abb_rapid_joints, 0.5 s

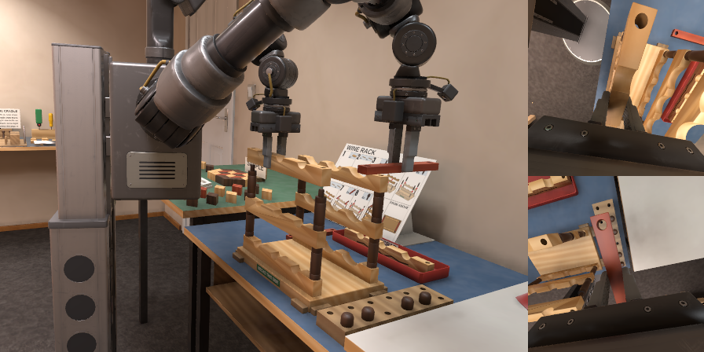R joints 142 40 -130 108 -76 35 -48, 479 -349 325, 0 0 -100, 28 -96 0, 23. L joints 135 -10 -99 115 -53 32 148, 314 -68 279, 0 0 -100, 96 28 0, 24. Torso joints 664. Base. Camera 44 -1050 439, 24 95 -19, 97 -24 5
T_ROB_R: MoveAbsJ [141.8,40.3,-130.3,107.9,-76.2,34.6,-48.0], vmax, fine, tool0;
T_ROB_R: g_MoveTo 23.0;
T_ROB_L: MoveAbsJ [134.9,-9.9,-99.4,115.1,-53.1,31.9,148.1], vmax, fine, tool0;
T_ROB_L: g_MoveTo 23.8;
Set_torso [663.6];
Set_base [0.0,0.0,0.0];

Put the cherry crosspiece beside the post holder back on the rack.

T_ROB_R: g_MoveTo 0.0;
T_ROB_L: MoveAbsJ [134.0,-10.2,-99.8,115.7,-53.0,30.5,148.5], vmax, fine, tool0;
T_ROB_L: g_MoveTo 0.0;
